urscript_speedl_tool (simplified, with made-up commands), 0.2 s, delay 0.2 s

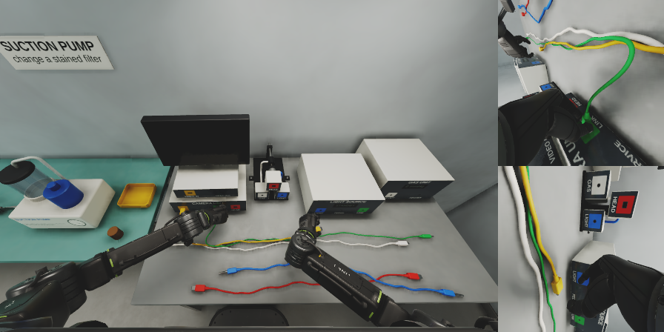R 248 686 286, 75 64 15, -19 0 98, 19, tips 13 17 104, 13 62 106, 5 36 63, -8 34 56, -18 33 50. L -124 692 356, -21 62 75, -96 -30 -2, 0, tips 17 -31 105, 13 -50 107, 5 -38 53, -9 -36 47, -18 -35 43. Base. Head 0 50. Camera 1590, 0 76 65, 100 0 0

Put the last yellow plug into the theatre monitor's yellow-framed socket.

right: speedl(in_tool([0.051, 0.012, 0.049, 0.00, 0.00, 0.00]), a=5)
right: rq_move(195)
right: set_thumb([0.000, 0.000, 0.000])
right: set_index([0.000, 0.000, 0.000])
right: set_middle([0.000, 0.000, 0.000])
right: set_ring([0.000, 0.000, 0.000])
right: set_little([0.000, 0.000, 0.000])
left: speedl(in_tool([0.008, 0.000, -0.004, 0.00, 0.00, 0.00]), a=5)
left: rq_move(255)
left: set_thumb([-0.002, 0.007, 0.011])
left: set_index([-0.001, -0.009, 0.015])
left: set_middle([0.000, 0.000, 0.000])
left: set_ring([0.000, 0.000, 0.000])
left: set_little([0.000, 0.000, 0.000])
set_base([0.002, 0.000, 0.00])
set_head([0.00, 0.00])
